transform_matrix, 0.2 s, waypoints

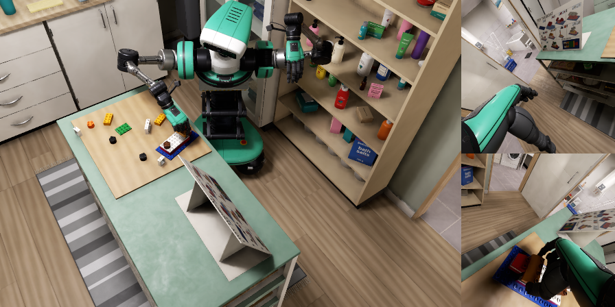R 561 -206 73, -1 -3 -100, 66 75 -3, 38, tips 16 11 124, 15 83 125, 6 45 63, -10 43 56, -22 42 51. L 423 277 277, 1 0 -100, -100 0 -1, 96, tips 15 12 123, 21 -106 124, 4 -106 125, -13 -107 122, -28 -104 102. Base. Camera 1791 -72 1412, -63 5 -78, 6 100 1
right matrix: -0.751 0.660 -0.009 0.561 0.660 0.751 -0.027 -0.206 -0.011 -0.026 -1.000 0.073; gripper: 0.038; thumb: 0.016 0.011 0.124; index: 0.015 0.083 0.125; middle: 0.006 0.045 0.063; ring: -0.010 0.043 0.056; little: -0.022 0.042 0.051
left matrix: 0.002 -1.000 0.007 0.423 -1.000 -0.002 0.004 0.277 -0.004 -0.007 -1.000 0.277; gripper: 0.096; thumb: 0.015 0.012 0.123; index: 0.021 -0.106 0.124; middle: 0.004 -0.106 0.125; ring: -0.013 -0.107 0.122; little: -0.028 -0.104 0.102
base: 0.000 0.000 0.000

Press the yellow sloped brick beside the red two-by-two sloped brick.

right matrix: -0.751 0.661 -0.008 0.560 0.660 0.750 -0.031 -0.205 -0.015 -0.029 -0.999 0.064; gripper: 0.023; thumb: 0.018 0.045 0.117; index: 0.018 0.049 0.117; middle: 0.006 0.044 0.063; little: -0.021 0.041 0.051
left matrix: 0.002 -1.000 0.007 0.423 -1.000 -0.002 0.003 0.277 -0.003 -0.007 -1.000 0.277
